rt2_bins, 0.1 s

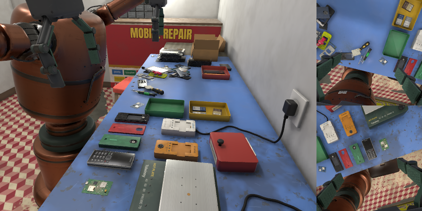R 396 -480 255, 14 3 -99, -11 -99 -5, 138. L 510 -21 260, 0 0 -100, 0 -100 0, 138. Camera 633 -907 409, -12 88 -46, 99 14 0

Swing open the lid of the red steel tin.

0 137 124 122 129 123 125 0 128 128 128 128 128 128 0
